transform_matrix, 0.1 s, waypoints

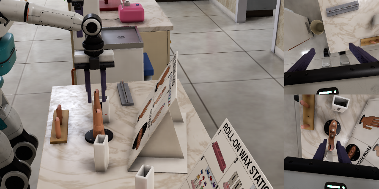R 510 -491 172, 0 0 -100, 100 4 0, 36. L 440 -4 276, 0 0 -100, 0 -100 0, 128. Base. Camera 559 -1841 802, 7 91 -42, 100 -8 -1
right matrix: -0.041 0.999 0.002 0.510 0.999 0.041 -0.001 -0.491 -0.001 0.002 -1.000 0.172; gripper: 0.036
left matrix: 1.000 0.001 0.000 0.440 0.001 -1.000 0.000 -0.004 0.000 0.000 -1.000 0.276; gripper: 0.128
base: 0.000 0.000 0.000

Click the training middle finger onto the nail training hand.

right matrix: -0.033 0.999 0.002 0.510 0.999 0.033 -0.003 -0.491 -0.003 0.001 -1.000 0.202
